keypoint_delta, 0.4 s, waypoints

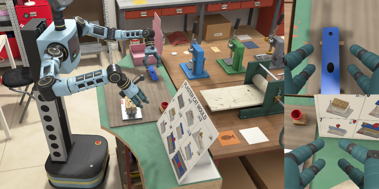R -17 845 1173, 55 82 15, 26 0 -97, 21, tips 19 -18 131, 19 18 131, -19 18 131, -19 -19 131. L 47 970 1749, 10 82 -56, -98 0 -18, 55, tips 19 36 131, 19 -35 131, -19 -35 131, -19 35 131. Base. Camera 1903, -1 57 82, 100 2 0

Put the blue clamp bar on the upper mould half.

R500500500499500504501500496t500500499i500500500m500500500r500499500 L502541501505501502496501501t500500500i500500500m500500500r500500500 B500500500
